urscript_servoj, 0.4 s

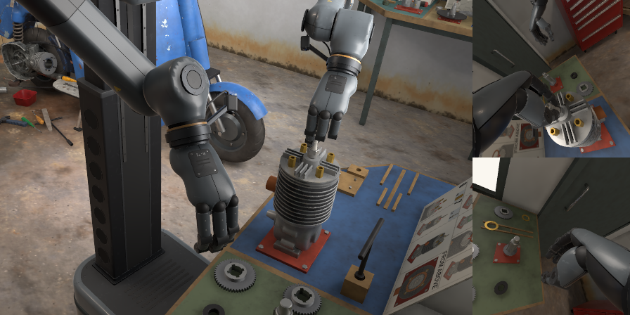R joints 82 83 -122 115 26 -42 110, 556 -338 263, -1 0 -100, 94 -34 -1, 28, tips 17 24 124, 26 69 125, 6 69 125, -15 69 121. L joints 44 41 -58 107 61 -56 -3, 525 -11 278, 0 1 -100, -36 93 1, 0, tips 17 -34 123, 24 -55 124, 6 -44 69, -13 -40 60. Torso joints 856. Base. Camera 910 -750 755, -52 66 -55, 75 66 9
servoj([1.4245, 1.4512, -2.1248, 2.0019, 0.4601, -0.7337, 1.9123]) # right
rq_move(180) # right
set_thumb([0.017, 0.024, 0.124]) # right
set_index([0.026, 0.069, 0.125]) # right
set_middle([0.006, 0.069, 0.125]) # right
set_ring([-0.015, 0.069, 0.121]) # right
servoj([0.7697, 0.7217, -1.0105, 1.8747, 1.0609, -0.9785, -0.0524]) # left
rq_move(255) # left
set_thumb([0.017, -0.034, 0.123]) # left
set_index([0.024, -0.055, 0.124]) # left
set_middle([0.006, -0.044, 0.069]) # left
set_ring([-0.013, -0.040, 0.060]) # left
set_torso([0.856])
set_base([0.000, 0.000, 0.0000])

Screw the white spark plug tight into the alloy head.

servoj([1.4243, 1.4480, -2.1248, 1.9963, 0.4641, -0.7299, 1.9099]) # right
rq_move(181) # right
set_index([0.025, 0.069, 0.124]) # right
servoj([0.9994, 0.5524, -0.9997, 1.4502, 1.7125, -1.3276, -1.1722]) # left
set_thumb([0.018, -0.045, 0.119]) # left
set_index([0.023, -0.044, 0.119]) # left
set_middle([0.006, -0.044, 0.064]) # left
set_ring([-0.013, -0.041, 0.057]) # left
